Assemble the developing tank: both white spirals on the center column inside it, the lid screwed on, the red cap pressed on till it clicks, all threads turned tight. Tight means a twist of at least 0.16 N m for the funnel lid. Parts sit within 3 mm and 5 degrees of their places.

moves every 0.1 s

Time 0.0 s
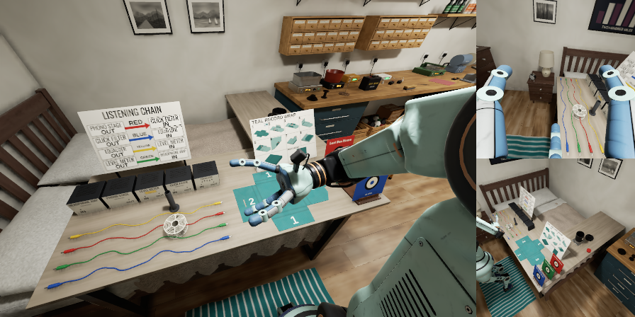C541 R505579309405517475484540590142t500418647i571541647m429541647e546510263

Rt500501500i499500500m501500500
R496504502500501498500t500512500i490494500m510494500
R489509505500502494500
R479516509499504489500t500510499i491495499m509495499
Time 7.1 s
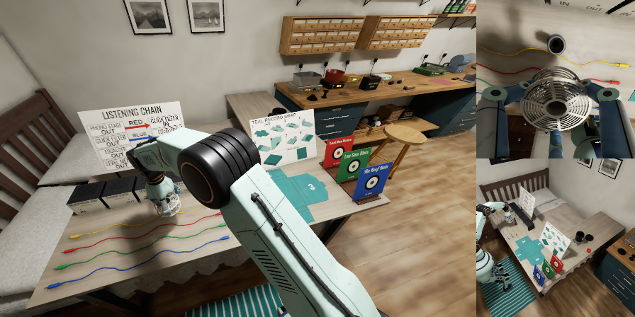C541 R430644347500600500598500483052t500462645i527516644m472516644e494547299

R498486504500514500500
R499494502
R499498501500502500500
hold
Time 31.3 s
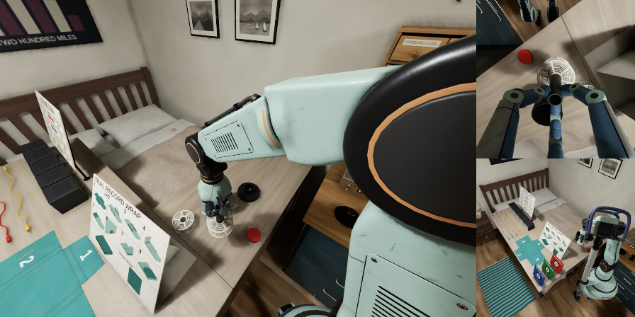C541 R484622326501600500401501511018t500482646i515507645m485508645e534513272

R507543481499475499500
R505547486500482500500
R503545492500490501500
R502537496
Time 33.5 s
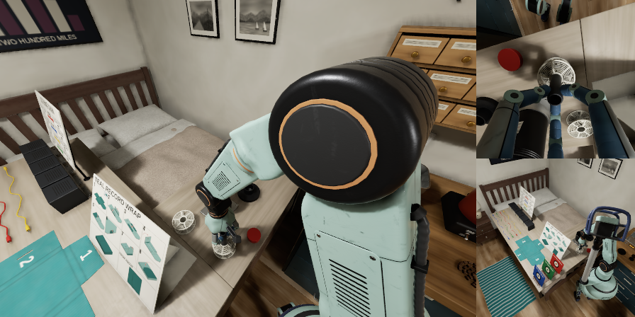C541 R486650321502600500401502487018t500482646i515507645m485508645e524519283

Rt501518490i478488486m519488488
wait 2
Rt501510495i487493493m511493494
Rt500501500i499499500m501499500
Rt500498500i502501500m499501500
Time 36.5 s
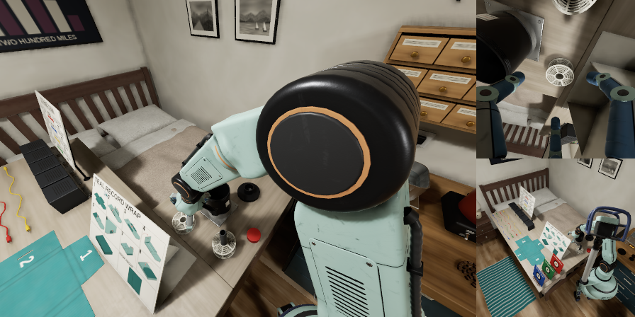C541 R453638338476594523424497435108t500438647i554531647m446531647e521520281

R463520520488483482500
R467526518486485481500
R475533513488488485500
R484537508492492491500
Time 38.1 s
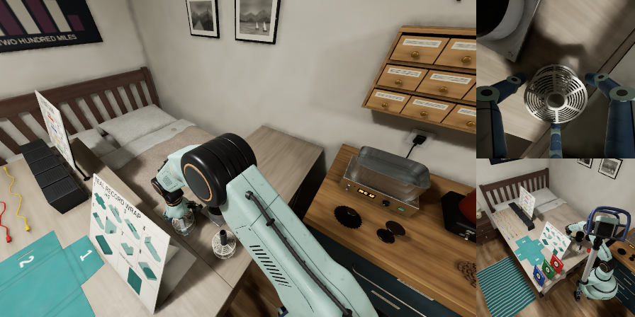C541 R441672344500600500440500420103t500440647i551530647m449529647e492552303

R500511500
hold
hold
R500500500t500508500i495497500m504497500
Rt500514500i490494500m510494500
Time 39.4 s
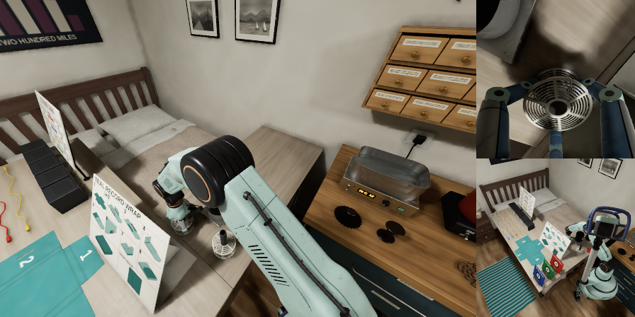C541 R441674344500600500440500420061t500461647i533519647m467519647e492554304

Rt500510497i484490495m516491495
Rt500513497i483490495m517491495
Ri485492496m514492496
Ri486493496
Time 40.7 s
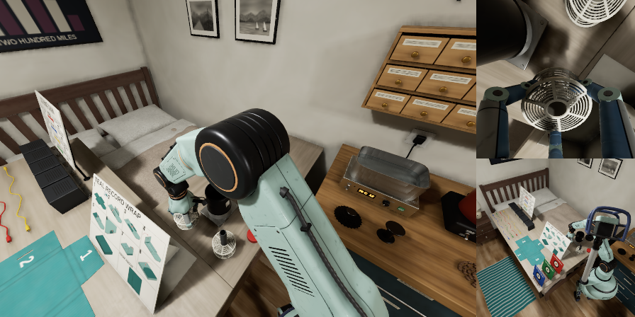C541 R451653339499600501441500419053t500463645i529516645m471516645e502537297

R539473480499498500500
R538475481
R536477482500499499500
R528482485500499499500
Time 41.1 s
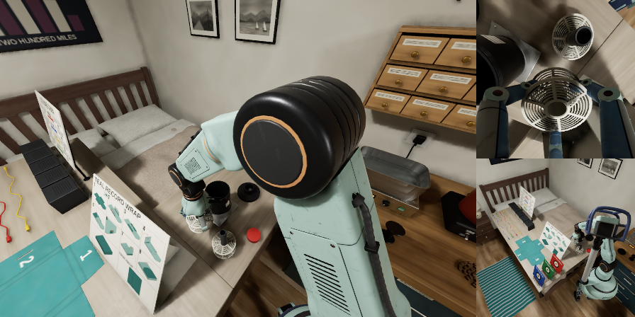C541 R467643331499600501443500418053t500463645i529516645m471516645e515524287

R519488490499499499500
R510494495
hold
hold
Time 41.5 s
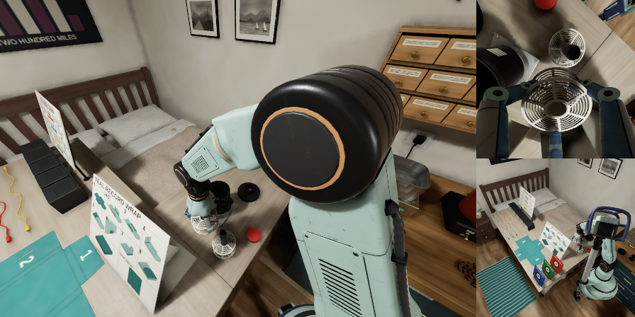C541 R471640329499600500443500418053t500463645i529516645m471516645e520521284

hold
R505500498
R511500495i486494497
R518500491499500499500
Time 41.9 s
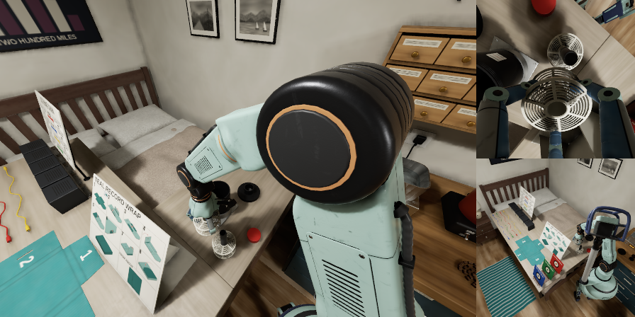C541 R474640327500600500443500418053t500464645i529517645m471516645e521520283

R522500489498500499500
R525501488498500499500
R524501488498500499500
R519501490
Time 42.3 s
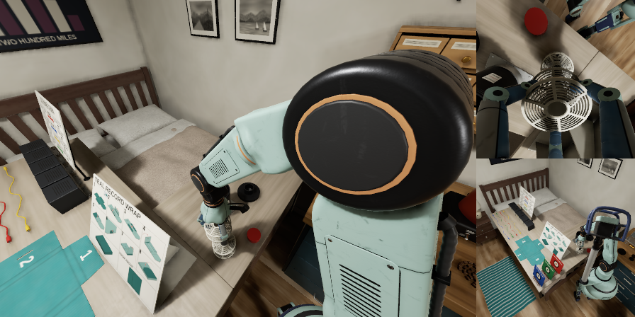C541 R484641322501600497443498418053t500464645i529517645m471516645e526517280

R513501493499500499500
R507503497
R502504499
R500505500
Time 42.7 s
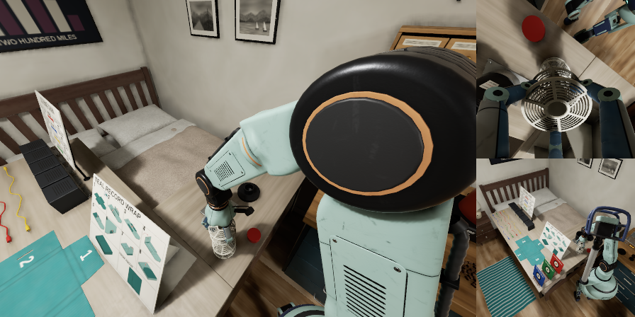C541 R487642321502600497443498418053t500464645i529517645m471516645e528517279

R500505500
R500506500
R500506500
R500504500
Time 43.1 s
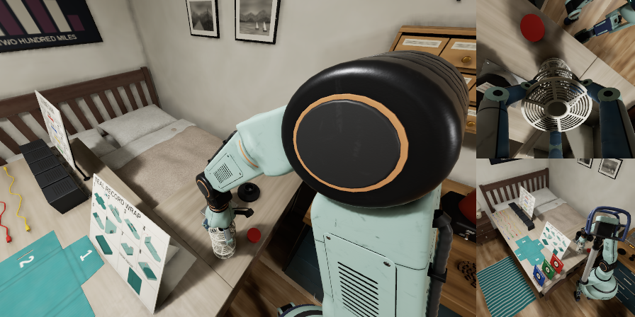C541 R487645321502600497443498418053t500464645i529517645m471516645e526518281

hold
R500500500
hold
R500501500
R500507500
R500513500
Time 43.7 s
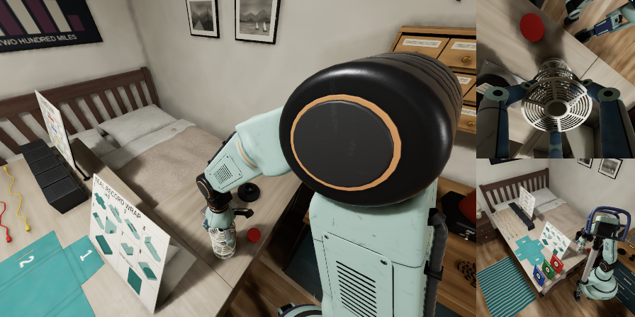C541 R487646321502600497443498418053t500464645i529517645m471516645e525518282

R500519500
R500524500
R500525500
R500525500
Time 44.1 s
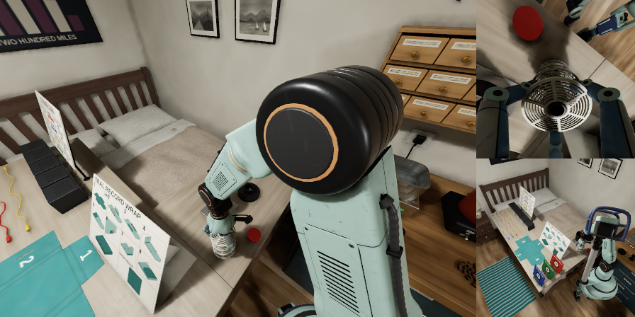C541 R487656321502600496443498418053t500464645i529517645m471516645e521522287

R500521500i487493497m513494497
R500516500
R500509500
hold
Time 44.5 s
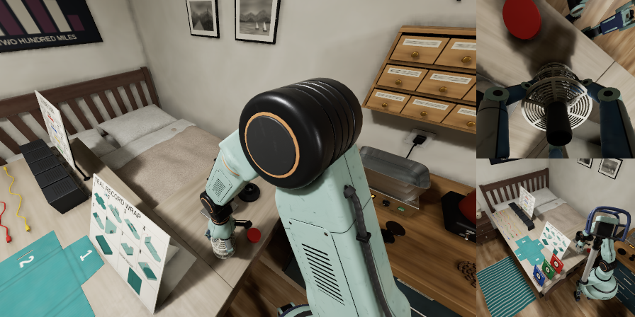C541 R486663321502600497443498418053t500464645i529517645m471517645e517526291

hold
Rt500507499i490494498m510495498
Rt500502500i496498500m503498500
Rt500499500i501500500m499500500
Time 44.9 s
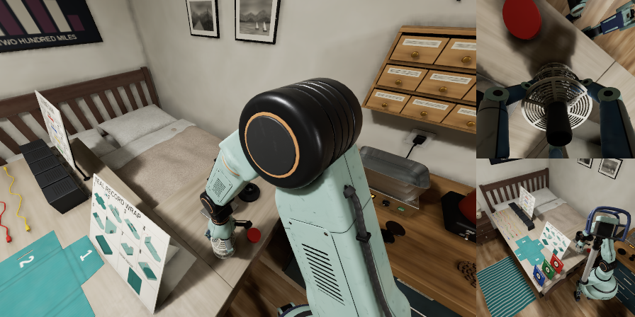C541 R486663321502600497443498418054t500464645i530517645m471517645e517526291

Rt500497500i502501500m498501500
Rt500495500i503502500m497502500
Rt500482501i515510501m484509501
Rt500472500i525515500m475515500
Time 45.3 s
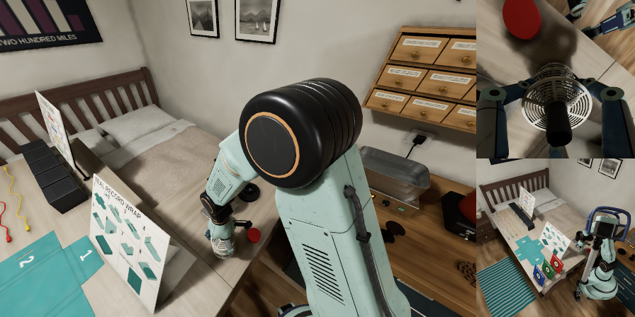C541 R486663321502600497443498418068t500456646i536521646m465521646e517526291

Rt500479500i519511500m480511500
Rt500493500i509505499m488507499
Rt500502501i501500500m498501500
R500499500m501499500
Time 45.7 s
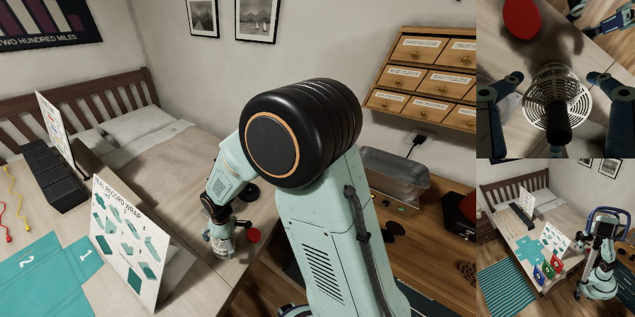C541 R486663321502600497443498418109t500437646i554531646m445532646e517526291

R500493500
R500486500t500501500
R500479500
R500475499
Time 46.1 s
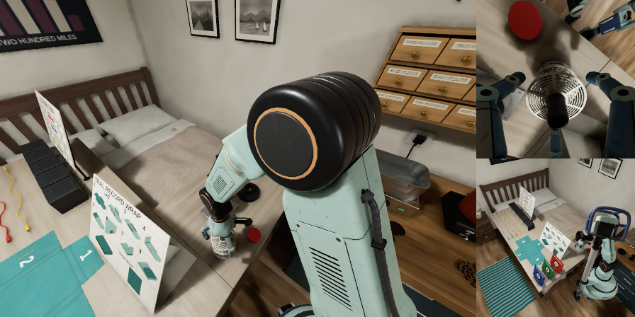C541 R486657321502600497443498418107t500439647i553531647m446531646e520523288

R500477499502500501500
R499482499503500502500
R499490500502500501500
hold
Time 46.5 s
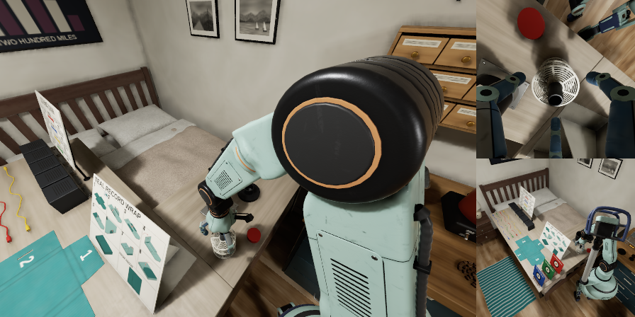C541 R486649321500600500443500418106t500439647i553530647m446531646e524519283

hold
hold
Rt500505500i495497500m506497501
Rt500511500i489494500m512493501
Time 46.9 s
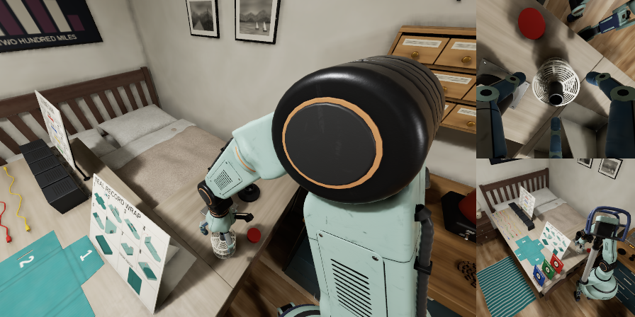C541 R486649321500600500443500418104t500440647i552530647m447530646e525519283

Rm511494500
Rt500507500i490494500m510494500
Rt500504500i490494500m510494500
Rt500504500i490494500m510494500
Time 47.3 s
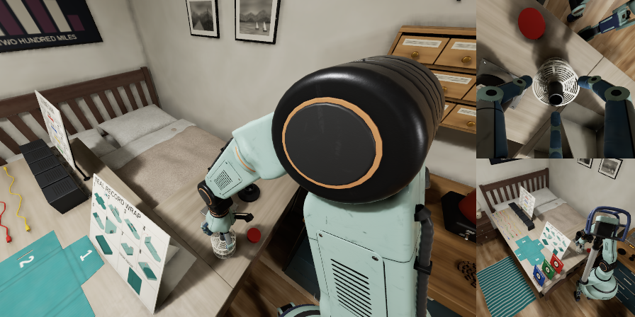C541 R486649321500600500443500418078t500451647i540523647m461523647e524519283

Rt500509500i490494500m511494500
Rt500512500i489494500m511494500
Rt500512500i489494500m511494500
Rt500513500i491495500m505497500
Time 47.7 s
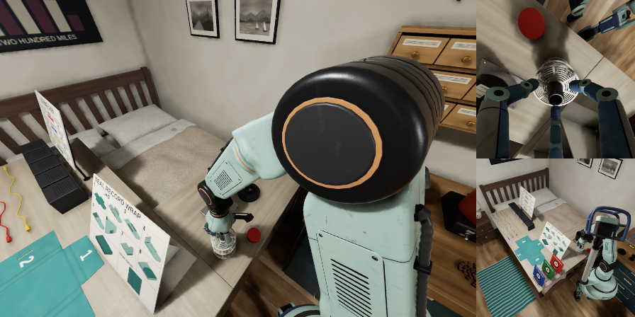C541 R486649321500600500443500418050t500463647i527516647m473515647e524519283

Rt500512500i495497500m505497500
Rt500503499i497498499m504498499
Rt500505498i491495497m510494497
Rt500503499i497498499m503498499
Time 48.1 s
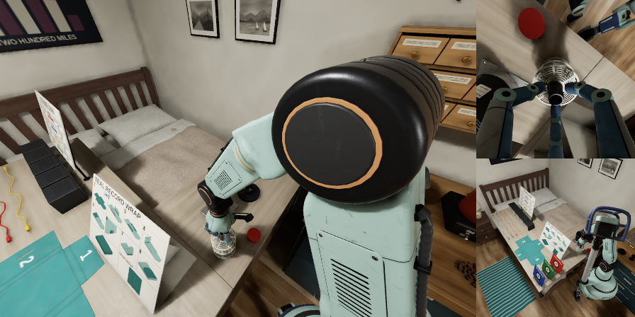C541 R486649321500600500443500418034t500472646i521512646m480512646e524519283

Rt500509498i492496497m507496497
Rt500501501i504502501m496502501
Ri504502502
Ri506503502m495503502
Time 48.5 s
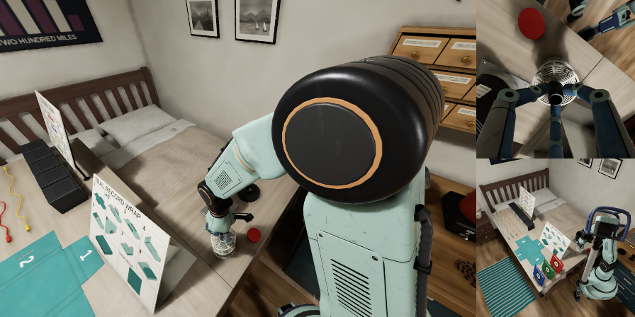C541 R486649321500600500443500418030t500476646i519511646m480511646e525519283

Ri502502501
Ri501501500
hold
Rt500505500i496497500m504498500
hold
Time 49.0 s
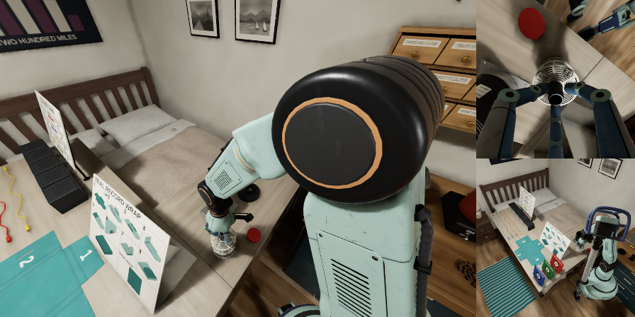C541 R486649321500600500443500418030t500478647i520512647m479512647e524519283

Rt500505500m505498500
Rt500505500i496498500m505497500
Ri496498500m504497500
Rt500504498i495497497m505497497
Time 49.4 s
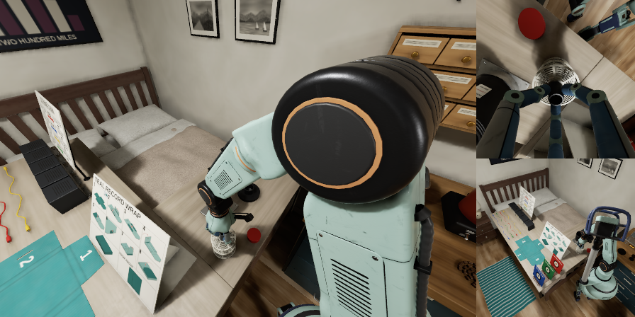C541 R486649321500600500443500418022t500482647i517510647m483510647e525519283

Rt500509495i487493493m513493493
Rt500515492i481489488m519489488
Rt500515492i481489489m519489488
Rt500511494i485491492m515491491
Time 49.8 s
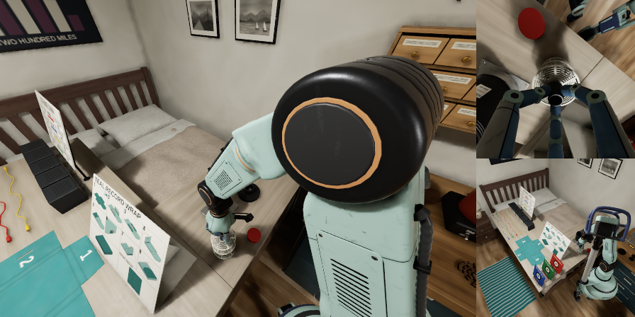C541 R486650321500600500443500418019t500483645i515509645m485509646e524519283

hold
Rt500511495
Ri486491492m515492492
R500498500
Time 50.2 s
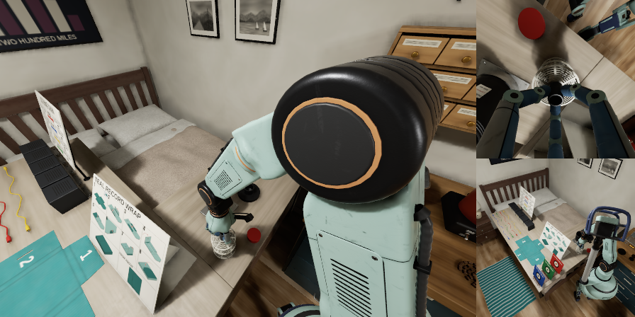C541 R486649321500600500443500418019t500483646i515509646m484508646e524519283

R500491500
R499481500500499500500
R498469502500498500500
R497459505500496500500t500513494i485491491m516492491
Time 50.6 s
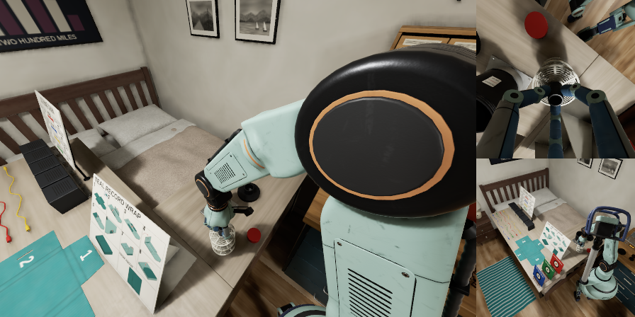C541 R486639321500600500445500416019t500483646i515509646m484509646e528516278

R495454508500493500500t500515493i482489490m519490489
R493453511500491500500t500516491i480488487m521489487
R490453515500488500500t500517491i479487487m522488486
R488455519499486500500
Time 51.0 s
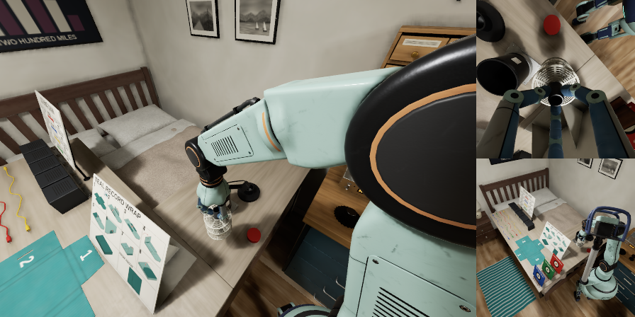C541 R482619327500600501459500409018t500484645i515509645m485509646e534513272

R484465524499481500500
R480476530500476500500
R477487533500474500500
R478494533500474500500
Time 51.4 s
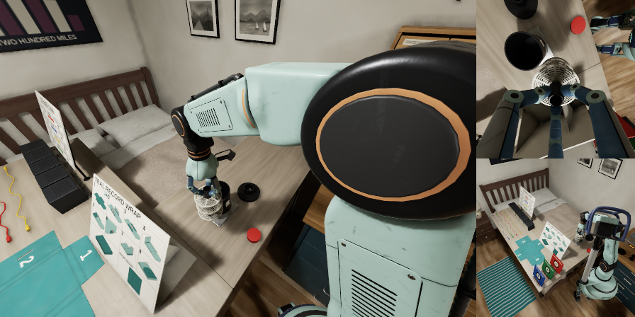C541 R473609339500600500493500400018t500484645i515509645m485509646e529516278

R483498525500479500500
R489499517500485500500
R495499508
R498499502501498500500
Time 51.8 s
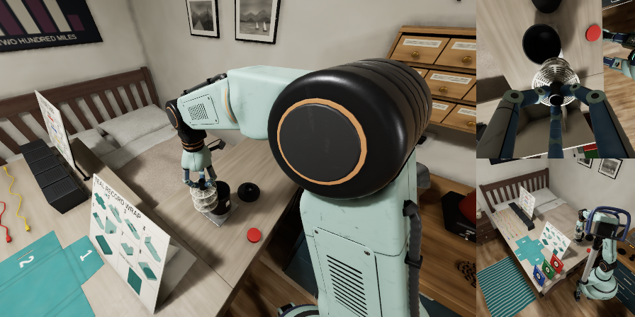C541 R469609346500600500511500401018t500484645i515509645m485509646e524520284

R500499500
R500500500
R501500501
R503500506
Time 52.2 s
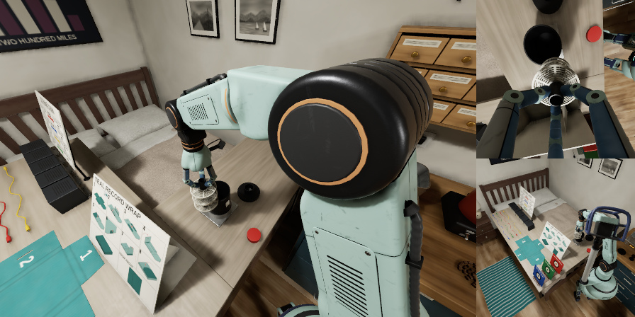C541 R469609346500600500512500401018t500484645i515509645m485509646e524520284

R505500511
R508500519
R511501525
R513503529
